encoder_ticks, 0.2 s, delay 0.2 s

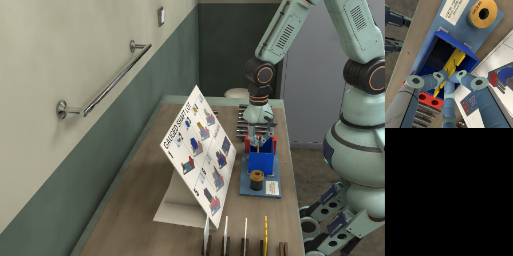R joints -23 16 127 -4 32 25, 326 152 122, -3 0 -100, 100 3 -3, 0, tips 0 -9 146, 6 5 146, -6 4 146. Torso joints 280. Base. Camera 351 1222 750, 16 -87 -47, -99 -16 -3
1781,2234,3490,2002,2407,2332,0,0,-9,146,6,5,146,-6,4,146,280,0,0,2048

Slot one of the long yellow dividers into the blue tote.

1782,2251,3494,2000,2385,2334,2,0,4,139,-11,-6,135,9,-5,135,280,0,0,2048
